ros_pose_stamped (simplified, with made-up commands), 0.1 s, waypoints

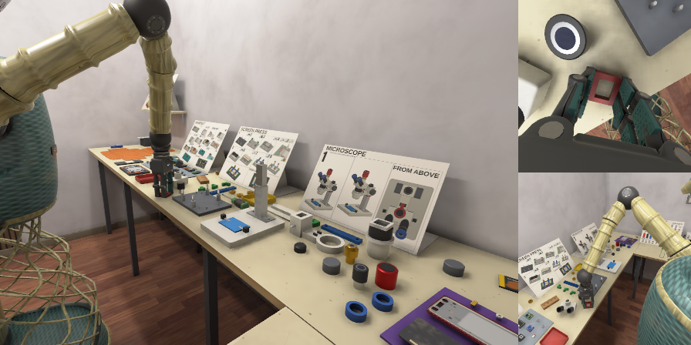R 545 49 20, 0 0 -100, -61 -79 0, 37. Base. Camera 461 -1110 393, 40 88 -25, 91 -41 2
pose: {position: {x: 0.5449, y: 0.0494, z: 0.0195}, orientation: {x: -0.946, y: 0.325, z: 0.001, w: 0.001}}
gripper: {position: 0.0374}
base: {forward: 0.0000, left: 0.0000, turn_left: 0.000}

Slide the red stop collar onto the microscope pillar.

pose: {position: {x: 0.5458, y: 0.0480, z: 0.0333}, orientation: {x: -0.946, y: 0.325, z: -0.002, w: 0.004}}
gripper: {position: 0.0242}
base: {forward: 0.0000, left: 0.0001, turn_left: 0.000}
